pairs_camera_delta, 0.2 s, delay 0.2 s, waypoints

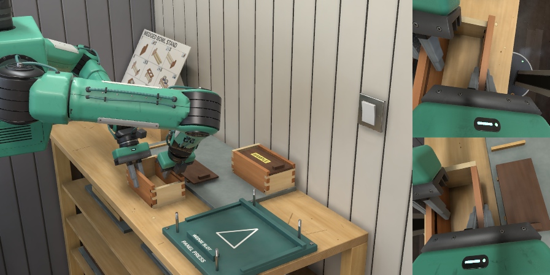R -121 119 1856, -28 55 78, 86 -22 46, 12. L -211 144 1819, 27 96 -7, -87 21 -45, 12. Base. Camera 861, -2 -92 -38

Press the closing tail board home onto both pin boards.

R: position x=-6 y=+2 z=-4 rotation rx=-0.8 ry=-1.3 rz=+1.1 grip=-12 | L: position x=+8 y=-2 z=+5 rotation rx=+0.8 ry=-0.9 rz=-1.3 grip=-12 | base forward=+0 left=+0 turn_left=+0.0
